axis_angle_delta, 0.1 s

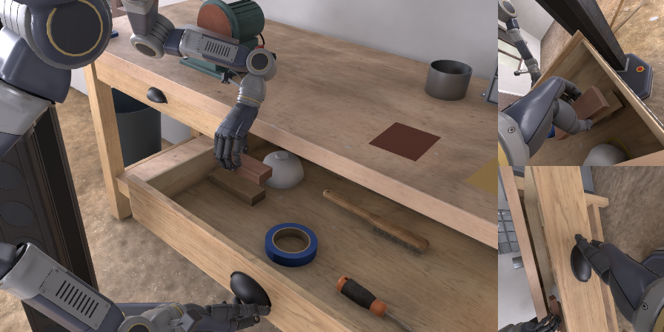R 295 -173 60, 40 91 11, 64 -19 -74, 0, tips 64 96 80, 23 80 104, 4 84 111, -13 79 106, -32 68 91. L 286 199 87, 10 -9 -99, 71 71 0, 44, tips 15 -14 124, 20 -73 126, 4 -73 125, -13 -72 122, -28 -68 109. Camera 297 -788 716, 2 84 -55, 100 -2 1

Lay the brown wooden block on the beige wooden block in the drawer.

right position: 0.0 -0.3 0.1; rotation: -0.66 -0.40 -0.63 0.8; index: 0.0 -0.2 0.0; middle: 0.0 0.1 0.1; ring: 0.0 0.0 0.0; little: 0.0 0.0 0.1
left position: -0.4 0.2 -1.0; rotation: -0.25 0.06 -0.97 1.0; gripper: 2.9; thumb: -0.1 -3.1 -0.7; index: 0.0 1.8 -0.4; middle: 0.0 0.9 -0.2; ring: 0.0 0.5 -0.1; little: 0.0 0.0 0.0
